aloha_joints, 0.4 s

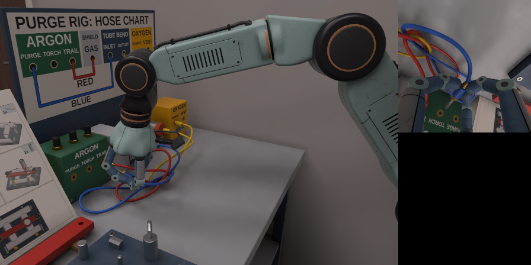R joints -21 18 75 -10 66 -66, 555 173 67, 18 -2 -98, 2 100 -1, 7, tips 0 -15 133, 6 6 130, -6 8 131. Torso joints 82. Base. Camera 142 628 419, 44 -82 -36, -88 -48 2
[-0.362, 0.316, 1.305, -0.173, 1.147, -1.150, 0.05, 0.000, -0.015, 0.133, 0.006, 0.006, 0.130, -0.006, 0.008, 0.131, 0.082, 0.000, 0.000, 0.000]

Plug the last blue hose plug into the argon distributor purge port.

[-0.393, 0.464, 1.138, -0.181, 1.097, -1.225, 0.09, 0.000, 0.008, 0.114, -0.016, -0.009, 0.106, 0.015, -0.009, 0.106, 0.082, 0.000, 0.000, 0.000]
